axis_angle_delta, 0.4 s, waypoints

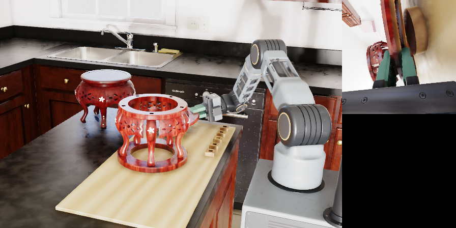R 463 -340 985, 77 62 -17, -13 -11 -98, 13. Base. Camera 56 1137 1519, 30 -89 -33, -94 -33 2

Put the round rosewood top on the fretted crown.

position: -0.8 0.2 6.0; rotation: 0.21 -0.25 -0.95 1.6; gripper: 0.0
base: 0.0 0.0 0.0
